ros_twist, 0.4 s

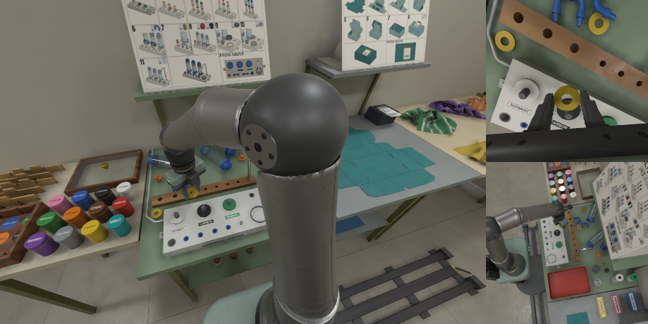R 429 187 100, 1 1 -100, 54 -84 0, 37. Base. Camera 11 127 603, 70 -20 -69, -28 -96 0

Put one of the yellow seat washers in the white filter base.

twist: {linear: {x: -0.098, y: -0.061, z: -0.036}, angular: {x: 0.00, y: 0.02, z: -0.08}}
gripper: {position: 0.035}
cmd_vel: {linear: {x: 0.000, y: 0.000}, angular: {z: 0.000}}
